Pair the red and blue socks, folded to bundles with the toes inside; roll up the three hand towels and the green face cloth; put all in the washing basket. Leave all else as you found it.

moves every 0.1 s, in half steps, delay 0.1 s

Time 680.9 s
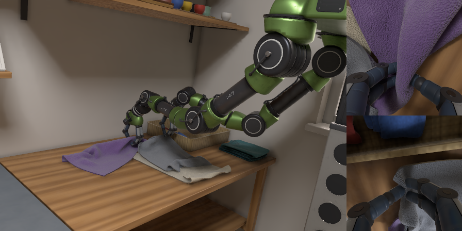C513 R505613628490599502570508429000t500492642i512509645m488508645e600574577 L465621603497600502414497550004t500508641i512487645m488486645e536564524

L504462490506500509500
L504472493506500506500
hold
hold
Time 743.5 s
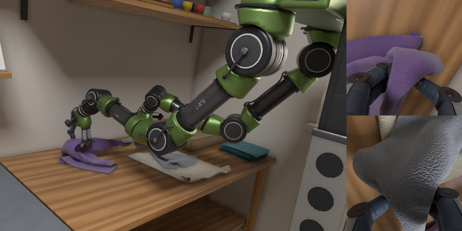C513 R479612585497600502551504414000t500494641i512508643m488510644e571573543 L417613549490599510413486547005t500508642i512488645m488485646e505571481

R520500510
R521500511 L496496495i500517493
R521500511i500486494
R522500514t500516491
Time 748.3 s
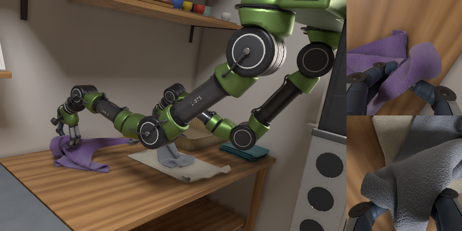C513 R495608594493600498552502415000t500494642i512508644m488510646e583580545 L407610543494599513411488545001t500497636i512482647m488476649e498566480

R537502524
R538504526
R539504527
R539504527
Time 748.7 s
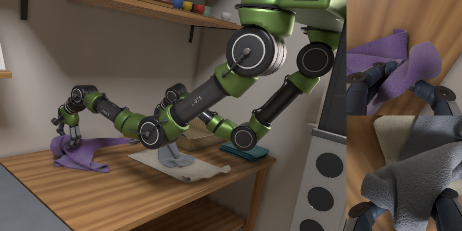C513 R497608595493600498552502415000t500494642i512508644m488510646e584580546 L407610543494599514411488544000t500496636i512482647m488476649e498567480

R540504526
R542504527
R521496511t500512494i500488495 Lt500494498i500525489
R515498507m500489495 L504498500
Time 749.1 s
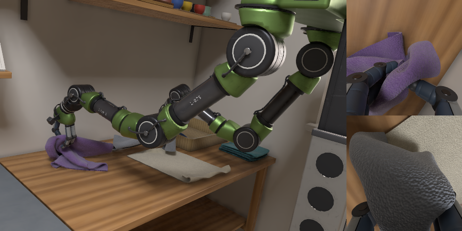C513 R503609599495600499551501414000t500500639i512504643m488504643e587582546 L404609541492599513411487544000t500498636i512483648m488482648e497566479

R513498506
R513498506t500512493i500487494m500488494
R512498508t500513493m500487494
R513498509
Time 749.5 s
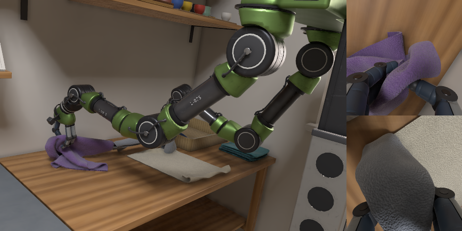C513 R505609600495600498552501414000t500500640i512503643m488504643e588582546 L404609541492599513412487545000t500498636i512483648m488482648e497566479

R513498509
R515498507t500513492i500486493
R515498507m500487493
R515498507
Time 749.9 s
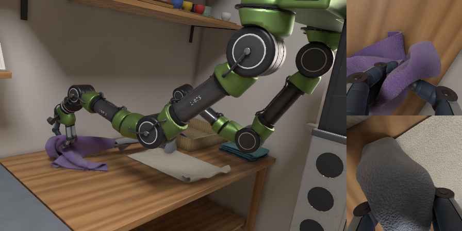C513 R507609602495600498552501414000t500501640i512503644m488503644e589582547 L404609541492599513412487545000t500498636i512483648m488482648e497566479

R513498506
Rt500514492
hold
hold
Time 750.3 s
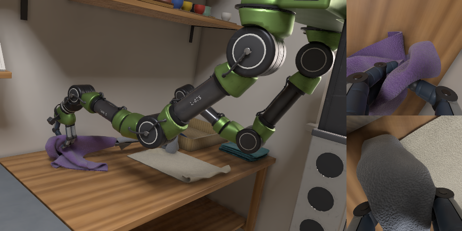C513 R508609602495600499552501414000t500501640i512503644m488503644e590583547 L404609541492599513412487545000t500498636i512483648m488482648e497566479

hold
Rm500486493
hold
hold
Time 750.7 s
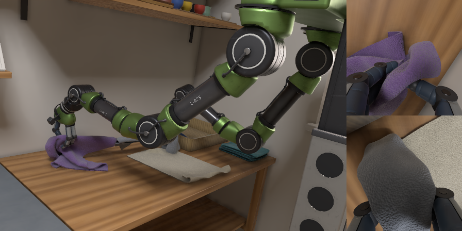C513 R508609603495600499552501414000t500501640i512503644m488503644e590583547 L404609541492599513412487545000t500498636i512483648m488482648e497566479

hold
hold
hold
hold
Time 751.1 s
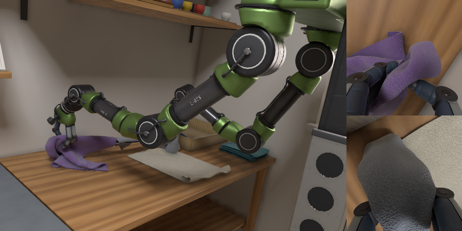C513 R508609603495600499552501414000t500501640i512503644m488503644e590583547 L404609541492599513412487545000t500498636i512483648m488482648e497566479

hold
R510484478503504499500 L502508511499500502500
R516470453504508498500 L501518524496498502500
R519462434505508496500 L500524533495496504500
R519462429505510496500 L499524535495494504500
R518464431504512498500 L503526533496494502500
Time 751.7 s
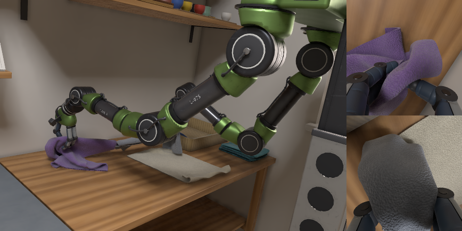C513 R510606598496600500549502413000t500501640i512503644m488503644e591584544 L404611543491599511411487545000t500498636i512483648m488482648e496564481

R517468433501516498500 L504526531
R516470434500518500500 L504526527
R515472436499520502500 L505526525502498501500
R515474436499520502500 L505526522502498501500
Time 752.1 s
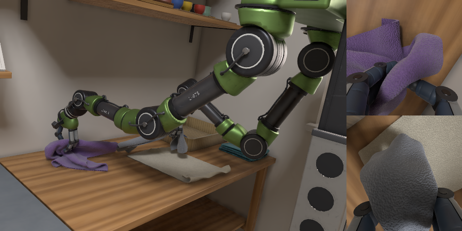C513 R512600586497600503542504409000t500501640i512503644m488503644e592585539 L404616549490599509410487542000t500498636i512483648m488482648e495561486

R515476439498518499500 L504524519
R512484455498512499500 L505516515500498500500
L505508508
hold
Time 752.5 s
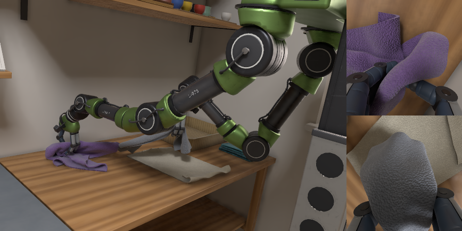C513 R515596574497600503531504405000t500501640i512503644m488503644e593586535 L404621553489599509410487541000t500498636i512483648m488482648e494558488

hold
hold
hold
hold
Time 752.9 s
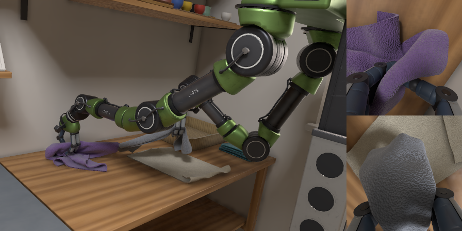C513 R515595574497600502530503405000t500501640i512503644m488503644e593586535 L404621554489599509410487541000t500498636i512483648m488482648e494558489

hold
hold
hold
hold
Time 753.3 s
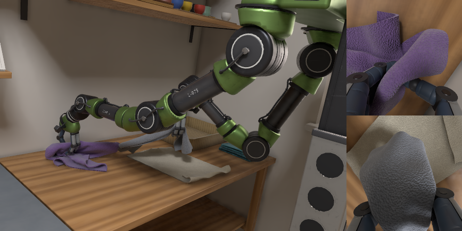C513 R515595574497600502530503405000t500501640i512503644m488503644e593586535 L404621554489599509410487541000t500498636i512483648m488482648e494558489

hold
hold
hold
hold
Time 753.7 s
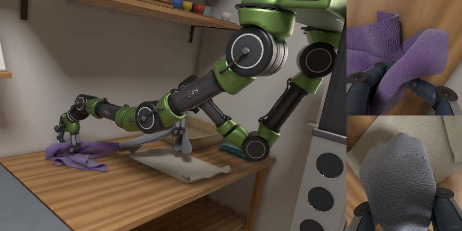C513 R515595574497600502530503405000t500501640i512503644m488503644e593586535 L404621554489599509410487541000t500498636i512483648m488482648e494558489

hold
hold
hold
hold
hold
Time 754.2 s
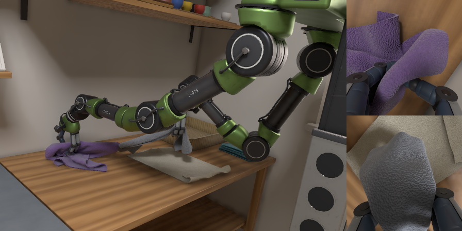C513 R515595574497600502530503405000t500501640i512503644m488503644e593586535 L404621554489599509410487541000t500498636i512483648m488482648e494558489

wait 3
R503498499
Lt500499501i500519492m500519492
R506496499 L503502499t500513506i500506496m500506496
Lt500519508i500500498m500501498
Lt500528508i500490498m500490499
R504498498 L503500499t500519506i500494500m500494501
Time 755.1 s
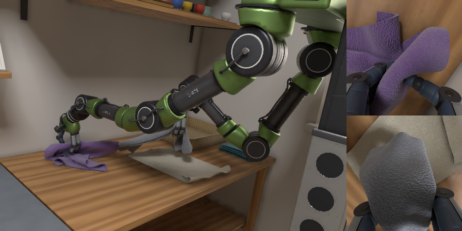C513 R515595574497600502530503405000t500501640i512503644m488503644e593586535 L404622554489599509410487541004t500504639i512483647m488483647e494558489

R504496498 Lt500522502i500486500m500486500
R507496497 Lt500508500i500490500m500491500
L506496499t500509499i500481500m500482500
R507498497 L506490499i500482500m500483500
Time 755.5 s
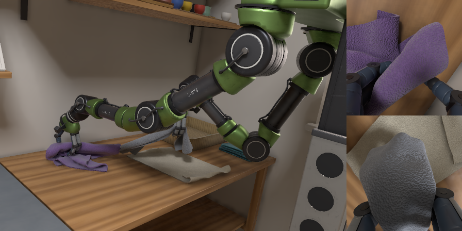C513 R516595573497600502530503405000t500501640i512503644m488503644e593586535 L404622554489599509410487541043t500533646i512473646m488473646e494557489

R508498495500502500500 L508480498500498500500i500484500m500485500
R510498492500504500500 L509468496t500501500
R511498490500506500500 L510456495502496501500t500499500i500496500m500496500
R511498490500508500500 L513448494503496499500t500492499i500508500m500508500
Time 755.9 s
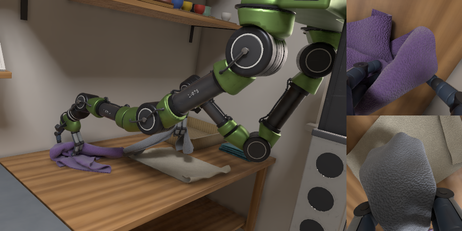C513 R516595573497600502530503405000t500501640i512503644m488503644e593586535 L405620554490599509409487540063t500537645i512457646m488457646e495559488

R514498490500508500500 L519444493501496498500t500483496i500517499m500517499
R514498490500508500500 L526446493501496498500t500476493i500524497m500523497
R515498488499508502500 L540448493500496500500t500480494i500520497m500520497
R516498486499508502500 L559452493500496500500t500513503i500497501m500497501
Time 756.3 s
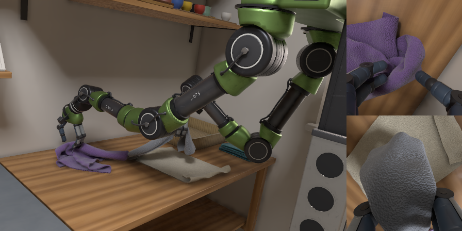C513 R518595571498600502526503403000t500501640i512503644m488503644e594587534 L407612553490599510408487538043t500526643i512466646m488466646e498562487

R517498485500508500500 L575454491
R518498483502510501500 L585454490498496499500t500515505i500493503m500493503
R517498485502510501500 L587454489t500506501i500497501m500497501
R517498485501508503500 L589456490t500500501
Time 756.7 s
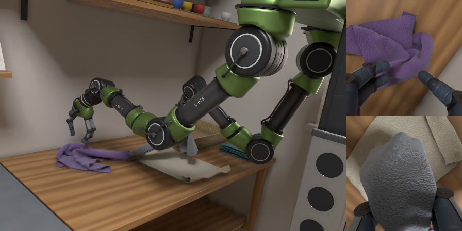C513 R521595569497600503520503402000t500501640i512503644m488503644e596587533 L419602551489599510408486536045t500531645i512469646m488469646e505569484

R517500485500508500500 L589456490501498498500i500501500m500501500
R517500485500508500500 L584458492i500501500m500501500
R512500489 L558470494
L531484496498498499500
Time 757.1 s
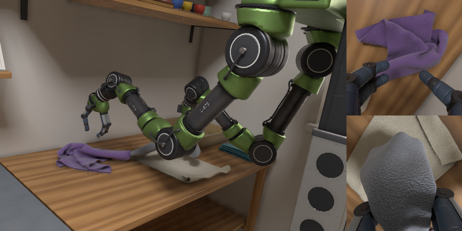C513 R523595566497600503515504401000t500501640i512503644m488503644e598588532 L434595550489599510407486534045t500532646i512469647m488469647e513575482

R504498498
hold
hold
hold
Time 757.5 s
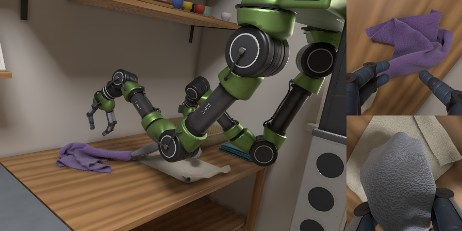C513 R524595565497600503514504401000t500501640i512503644m488503644e598588531 L437593549490599509407487534045t500531646i512469647m488470647e515576482

L503498499
hold
hold
B500507500
B500520500
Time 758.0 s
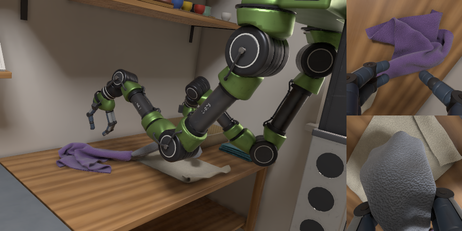C513 R524595565497600503514504401000t500501640i512503644m488503644e598588531 L438593549490599509407487534045t500531646i512469647m488470647e515576482

B500534500
B500545500
B500553500
B501557499
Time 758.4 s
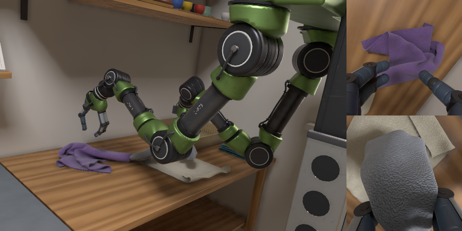C513 R516595556496600503514503401000t500501640i512503644m488503644e589588521 L429593540489599509407487534045t500531646i512469647m488470647e506576472

B501555499
B500549500
B500540500
B500527500
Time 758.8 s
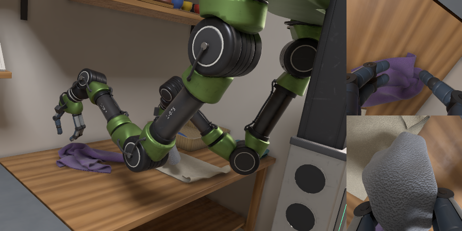C513 R500595539497600503514504401000t500501640i512503644m488503644e574588504 L414593524490599510407487534045t500531646i512469647m488470647e490576455

B500512500
hold
hold
hold
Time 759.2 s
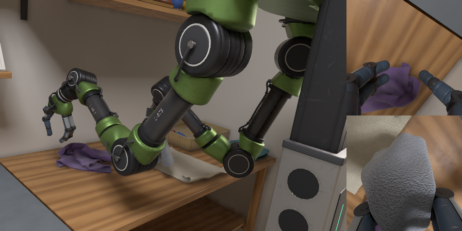C513 R494595532497600504514504401000t500501640i512503644m488503644e569588499 L407593516490599510407487534045t500531646i512469647m488470647e485576449

hold
hold
hold
hold
